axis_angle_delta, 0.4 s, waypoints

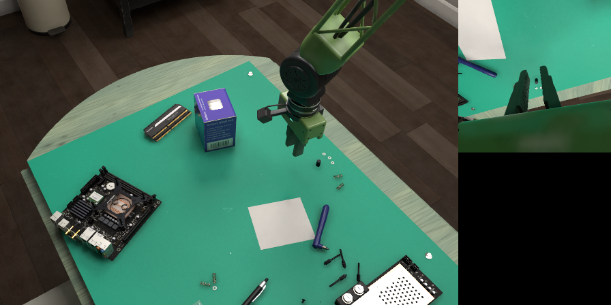R 830 -111 81, 0 0 -100, 84 -55 0, 21. Base. Camera 627 535 884, 31 -54 -78, -85 -52 2

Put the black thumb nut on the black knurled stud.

position: -4.6 -5.2 -2.2; rotation: -0.03 -0.02 1.00 8.7
base: 0.0 0.0 0.0
